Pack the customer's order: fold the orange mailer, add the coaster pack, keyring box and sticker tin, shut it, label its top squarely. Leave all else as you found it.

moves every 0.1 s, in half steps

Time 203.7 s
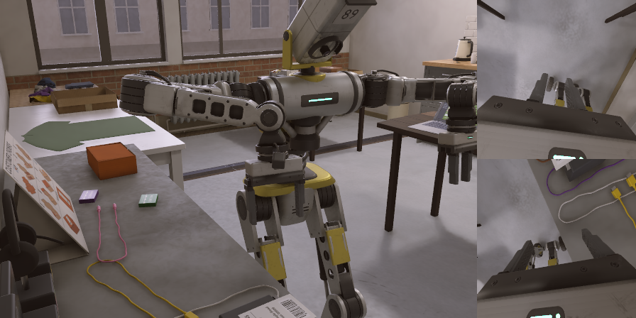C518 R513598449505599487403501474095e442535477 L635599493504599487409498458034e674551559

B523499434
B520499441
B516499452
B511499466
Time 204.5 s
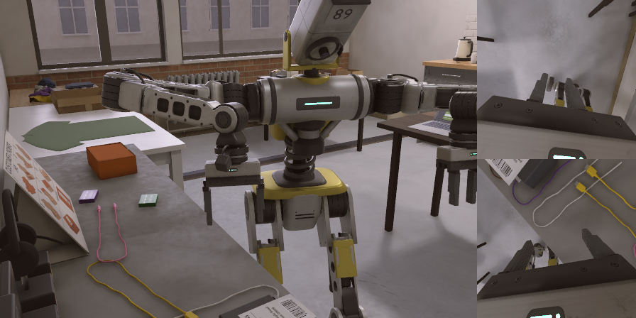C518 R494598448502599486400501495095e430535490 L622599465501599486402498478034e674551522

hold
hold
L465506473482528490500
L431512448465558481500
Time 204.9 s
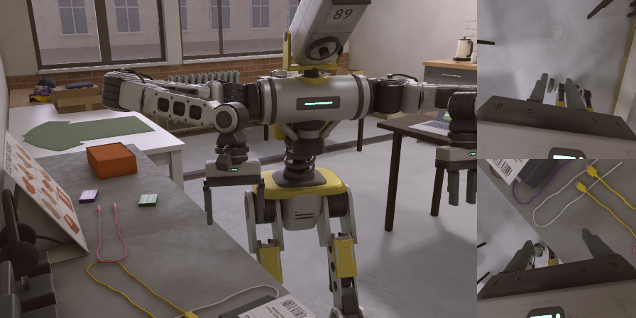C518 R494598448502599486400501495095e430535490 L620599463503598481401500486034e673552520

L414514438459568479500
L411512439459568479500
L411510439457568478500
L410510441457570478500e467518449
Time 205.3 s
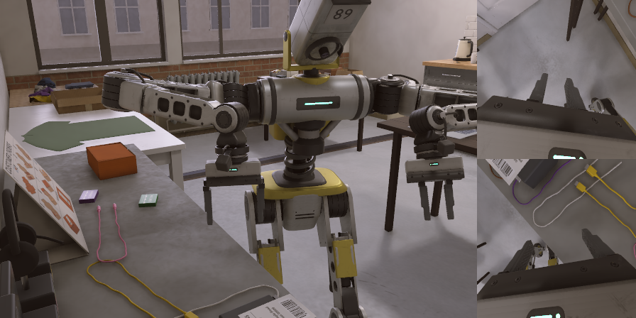C518 R494598448502599486400501495095e430534490 L601602450501587451408520533034e667556506

L409510442457570478500e468514454
L408508444457568478500
L408508444459568479500
L406510446459570479500
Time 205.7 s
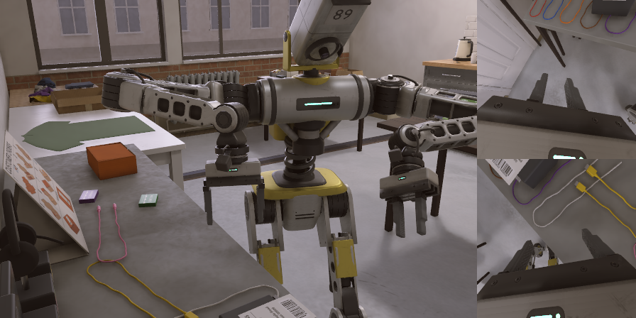C518 R494598448502599486400501495095e430535490 L581604438483569430439548563034e660560497

L405510447457570478500
L404510449457568478500e466506465
L406510450457568478500
L406510450457570478500
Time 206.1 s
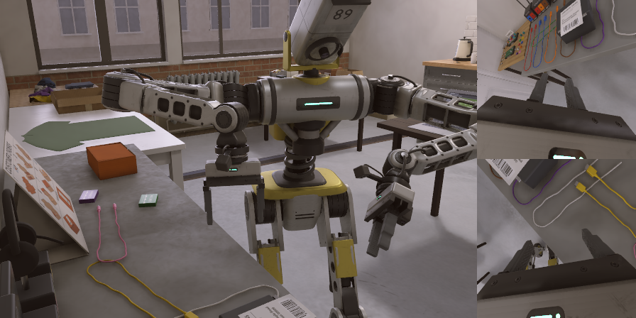C518 R494598448502599486400501495095e430535490 L560606426455551427484576563034e652562489

L406512453459570479500
L407512456459568479500
L410512458459566479500
L421512463463560480500
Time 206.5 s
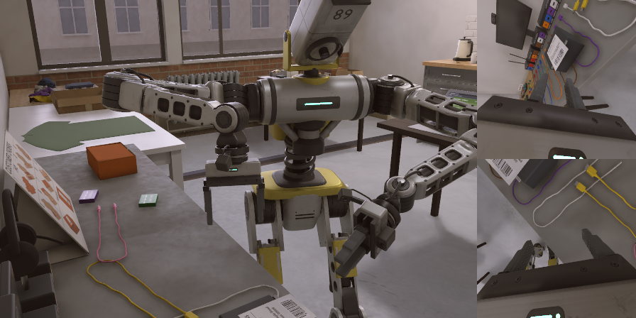C518 R494598448502599486400501495095e430535490 L540609417428540443523591535034e639561479

L454508476477538487500
L485502490
hold
hold
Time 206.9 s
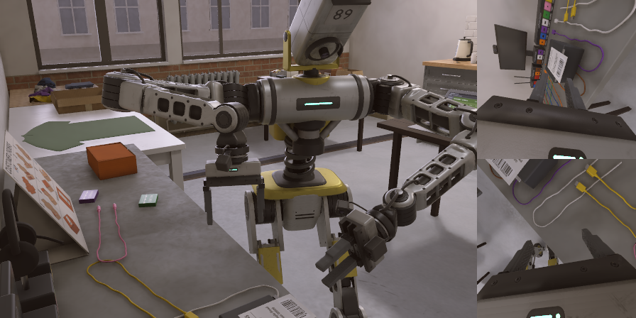C518 R494598448502599486400501495095e430535490 L534610414422539452534592521034e633560476

hold
hold
hold
L486520488497500505500
L469538479494502508500
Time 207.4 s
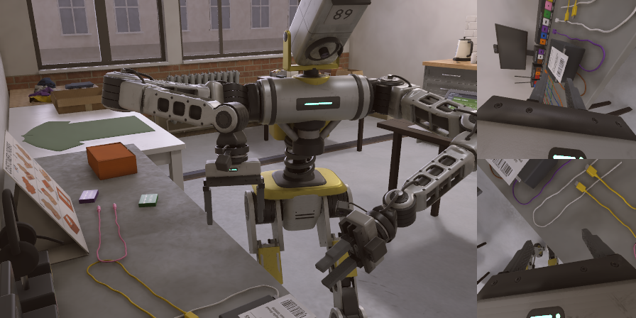C518 R494598448502599486400501495095e430535490 L533611413421538451532593520034e632563476

L456540472495502507500
L453528470
L455518474499500502500
L464510478
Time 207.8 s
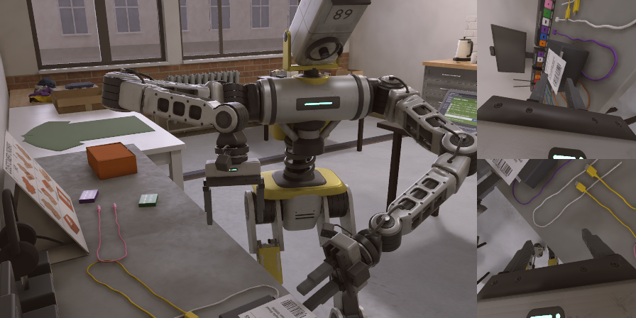C518 R494598448502599486400501495095e430535490 L523618407419534452529594518034e620573475

L480504486
hold
hold
hold
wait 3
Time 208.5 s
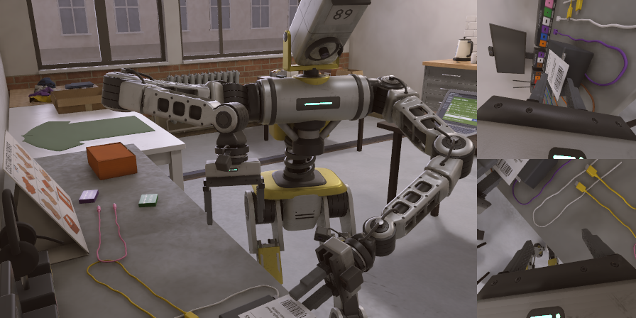C518 R494598448502599486400501495095e430535490 L520618405419534451529594518034e617574474

L500500500500500500466
hold
hold
hold
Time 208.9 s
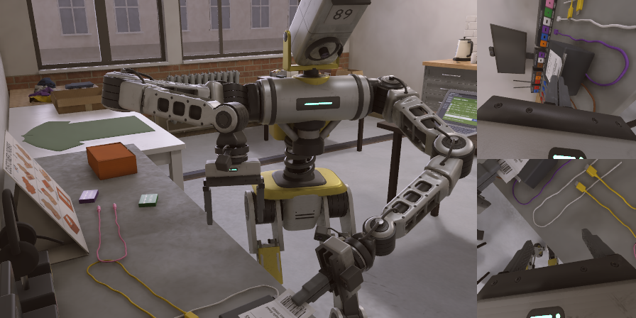C518 R494598448502599486400501495095e430535490 L520618405419534451529594517000e617574474

L503494502
L507476505
L509460504
L508454506
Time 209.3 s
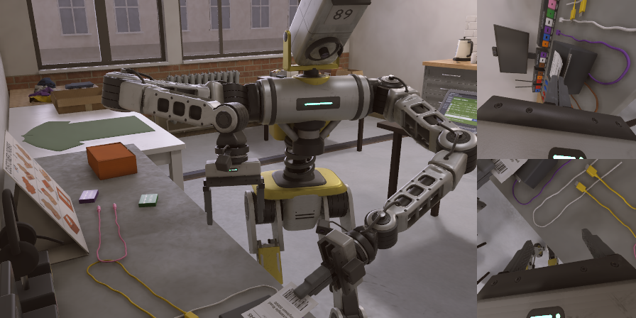C518 R494598448502599486400501495095e430535490 L521613406420534451529594518000e620569473

L507456505
L509456504
L513450506500496500500
L522440510500490500500
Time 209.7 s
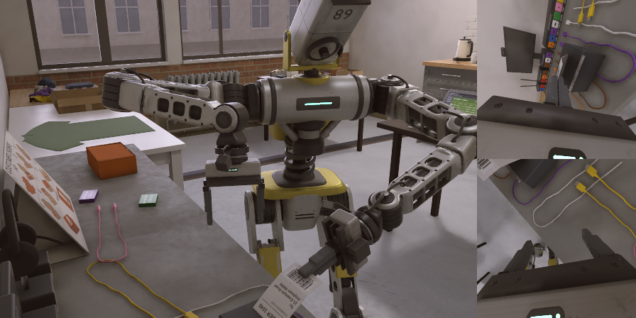C518 R494598448502599486400501495095e430535490 L524603407420534450529594518000e624560473

L539446517500478500500
L562468526500464500500
L579486533500456500500
L586490534500452500500e557510530
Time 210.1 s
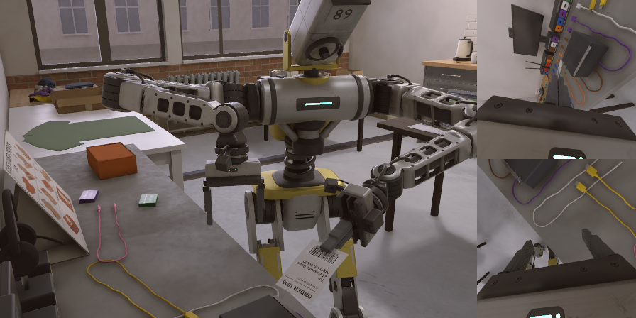C518 R494598448502599486400501495095e430535490 L536595413434534433524594525000e636556477

L587492536500450500500e547512527
L588492538500450500500e535514524
L589494539500450500500e531514521
L589494539500450500500e522516517
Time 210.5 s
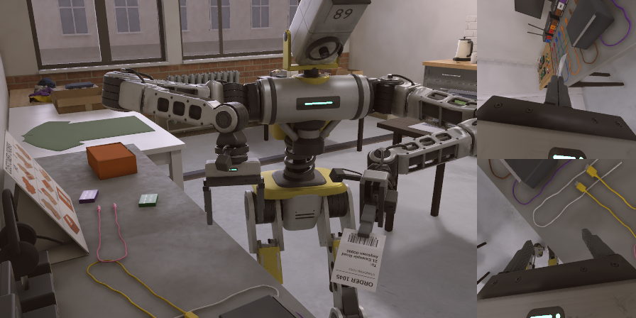C518 R494598448502599486400501495095e430535490 L555594421463534414513594532000e645558482

L589494539500450500500e517516514
L589492539500450500500e512512511
L591492541498452499500e508512510
L588494541498452499500e507514507
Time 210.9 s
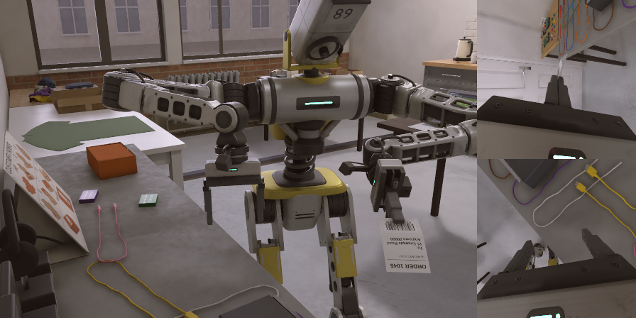C518 R494598448502599486400501495095e430534490 L575592430496534406501594534000e648561486

L568498532500462500500e502512504
L531498514500480500500
L508500503
hold
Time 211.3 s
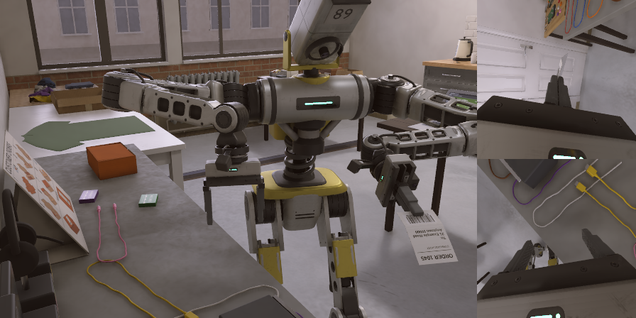C518 R494598448502599486400501495095e430534490 L584591435513534407495594533000e649562486

hold
hold
hold
hold
B498500504
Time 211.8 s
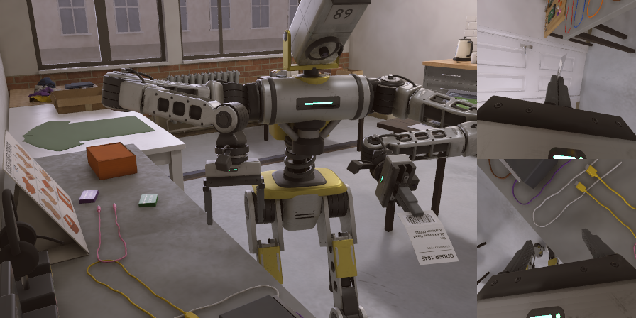C518 R494598448502599486400501495095e430534490 L584591435513534407495594534000e648562486

B494500516
B489500533
R502498501 B483499548
R503500499 L502500501 B479499559
